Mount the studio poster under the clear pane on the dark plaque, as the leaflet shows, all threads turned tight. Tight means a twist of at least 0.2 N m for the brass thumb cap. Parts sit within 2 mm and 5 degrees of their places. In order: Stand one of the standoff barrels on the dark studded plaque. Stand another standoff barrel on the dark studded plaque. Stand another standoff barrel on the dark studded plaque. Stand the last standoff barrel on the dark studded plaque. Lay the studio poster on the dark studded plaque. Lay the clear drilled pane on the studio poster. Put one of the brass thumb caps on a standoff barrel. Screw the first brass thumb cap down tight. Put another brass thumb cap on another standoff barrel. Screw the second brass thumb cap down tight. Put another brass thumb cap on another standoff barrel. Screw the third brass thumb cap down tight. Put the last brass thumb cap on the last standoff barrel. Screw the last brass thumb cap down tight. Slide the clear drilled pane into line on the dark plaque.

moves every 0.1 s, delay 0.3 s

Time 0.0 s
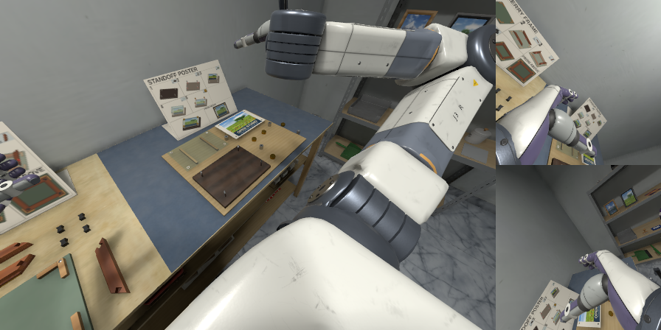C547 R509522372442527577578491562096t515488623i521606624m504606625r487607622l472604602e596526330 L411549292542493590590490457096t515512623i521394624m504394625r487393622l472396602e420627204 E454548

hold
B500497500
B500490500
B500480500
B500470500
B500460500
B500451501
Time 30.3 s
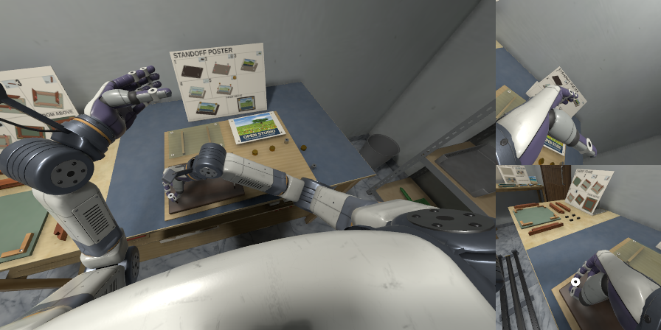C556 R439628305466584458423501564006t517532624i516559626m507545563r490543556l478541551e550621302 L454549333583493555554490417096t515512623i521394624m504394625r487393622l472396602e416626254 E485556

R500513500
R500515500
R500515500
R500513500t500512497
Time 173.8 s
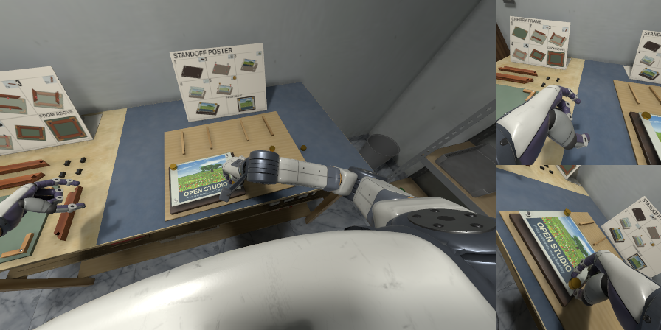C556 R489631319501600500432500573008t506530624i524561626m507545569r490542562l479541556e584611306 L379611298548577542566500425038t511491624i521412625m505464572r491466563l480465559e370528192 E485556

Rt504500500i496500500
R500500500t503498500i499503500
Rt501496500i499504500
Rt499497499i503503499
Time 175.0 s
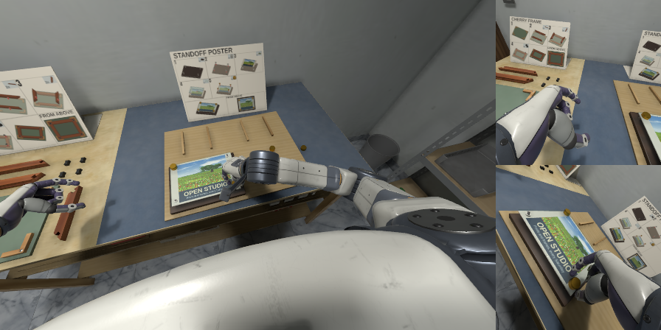C556 R489631319501600500432500573007t499531624i531560625m507545569r490542562l479541556e584611306 L379611298548577542566500425038t511491624i521412625m505464572r491466563l480465559e369528192 E485556

Rt509505499i496494498
Rt509505499i495494498
Rt510506498i494494497
Rt511507498i494494497
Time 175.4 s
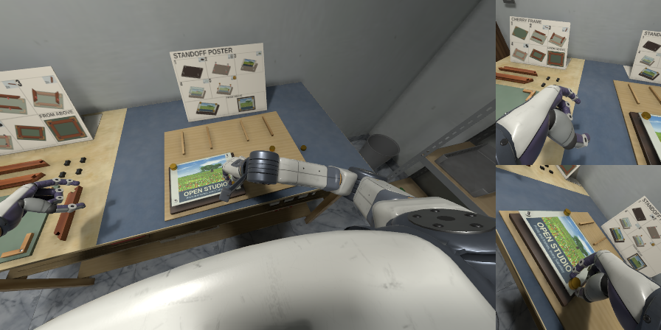C556 R489631319501600500432500573003t502534624i527558625m507545569r490542562l479541556e584611305 L379611298548577542566500425038t511491624i521412625m505464572r491466563l480465559e369528192 E485556

Rt511508498i494493497
Rt511509498i495492497
Rt509510497i495492497
Rt508510497
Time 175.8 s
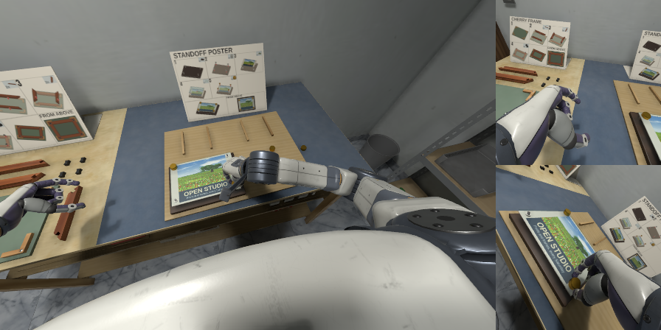C556 R489631319501600500432500573009t507530624i522561626m507545569r490542562l479541556e584611305 L379611298548577542566500425038t511491624i521412625m505464572r491466563l480465559e370528192 E485556

Rt503499499i498502499
Rt501496500i499505500
Ri501504500
Rt495498500i505502500
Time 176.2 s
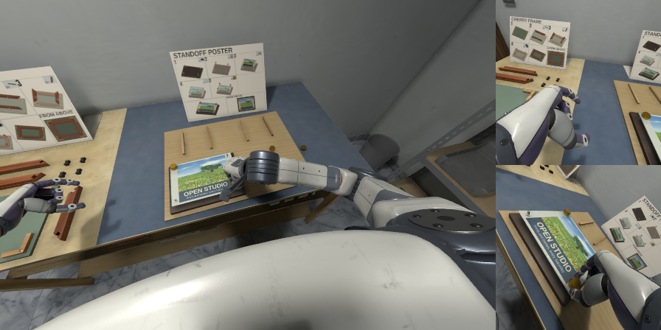C556 R489631319501600500432500573011t515528625i515563625m507545569r490542562l479541556e584611305 L379611298548577542566500425038t511491624i521412625m505464572r491466563l480465559e370528192 E485556

Rt489502500i511498500
Rt485506500i514494500
Rt488508500i511493500
Rt496508499i504492499
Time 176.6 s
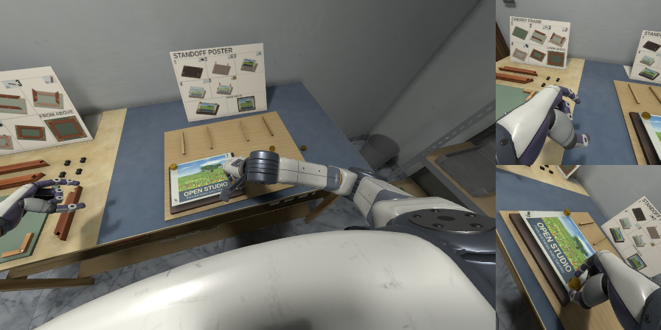C556 R489631319501600500432500573017t512525624i518567625m507545569r490542562l479541556e584611306 L379611298548577542566500425038t511491624i521412625m505464572r491466563l480465559e369528192 E485556

Rt504510499i497491498
Rt508510499i494489498
Rt509506500i495493499
hold
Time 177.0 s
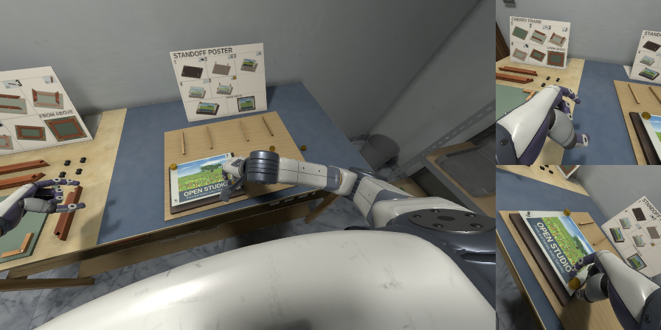C556 R489631319501600500432500573004t500533624i530559625m507545569r490542562l479541556e584611306 L379611298548577542566500425038t511491624i521412625m505464572r491466563l480465559e369528192 E485556

Rt509506499i495494497
Rt510506499i495494497
Rt511506498i494494497
Rt511507498i493494497
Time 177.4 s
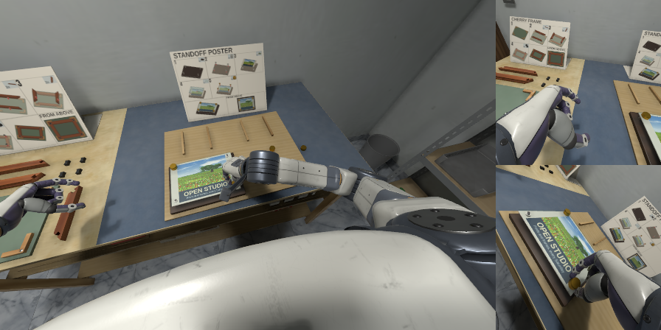C556 R489631319501600500432500573003t503533625i528558626m507545569r490542562l479541556e584611306 L379611298548577542566500425038t511491624i521412625m505464572r491466563l480465559e369528192 E485556

Rt511508497i493493497
Rt510509497i494492497
Rt509510497
Rt503500500i497501500
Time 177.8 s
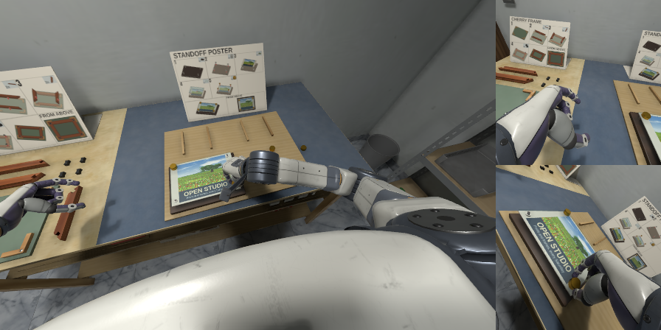C556 R489631319501600500432500573009t508529625i521562626m507545569r490542562l479541556e584611305 L379611298548577542566500425038t511491624i521412625m505464572r491466563l480465559e369528192 E485556

Rt502497500i499504500
Rt501496500i500505500
Rt497497499i503503499
Rt491500500i509500500
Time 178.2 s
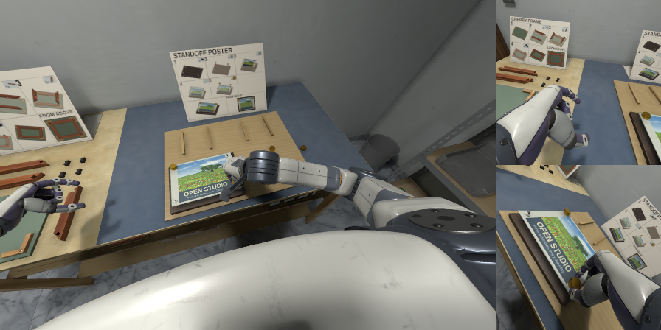C556 R489631319501600500432500573012t515527625i515564626m507545569r490542562l479541556e584611305 L379611298548577542566500425038t511491624i521412625m505464572r491466563l480465559e369528192 E485556

Rt486504500i513496500
Rt486507500i513493500
Rt493508500i507492500
Rt501510500i500491499
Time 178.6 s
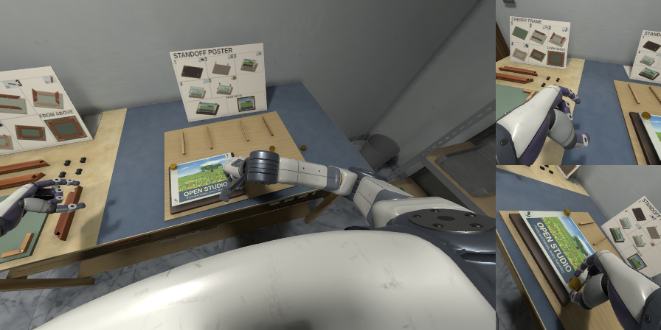C556 R489631319501600500432500573017t510524624i521567625m507545569r490542562l479541556e584611306 L379611298548577542566500425038t511491624i521412625m505464572r491466563l480465559e370528192 E485556

Rt507511499i495490498
Rt508510499i494490497
Rt509506499i495493498
Ri495494497
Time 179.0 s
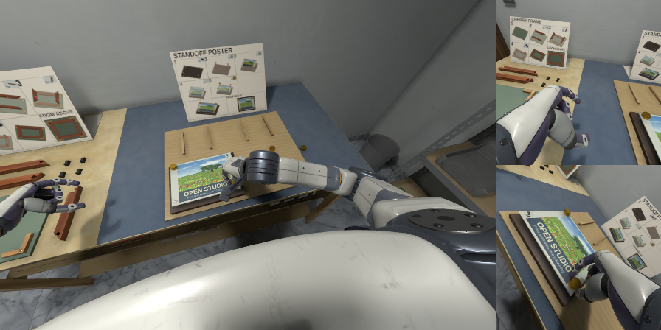C556 R489631319501600500432500573003t501533625i530558625m507545569r490542562l479541556e584611306 L379611298548577542566500425038t511491624i521412625m505464572r491466563l480465559e369528192 E485556

Rt510505499i495494497
Rt510506498i494494497
Rt511507498i494494497
Rt511508497i493493497
